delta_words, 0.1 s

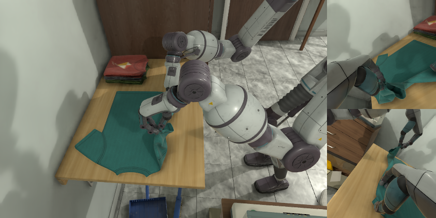R 3 689 717, 0 100 0, -27 0 -96, 57, tips 21 19 153, 30 96 154, 6 97 154. L -62 573 462, -1 100 0, 100 1 -10, 0, tips 21 -53 151, 30 -70 155, 6 -62 151. Base. Camera 1491, -5 72 69, 100 7 0

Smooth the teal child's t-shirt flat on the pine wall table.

R down 3 near 1 tipaway 0 close 13t501510499i500494500m500497499 L left 1t503479491i499519492m500501500 B500500500
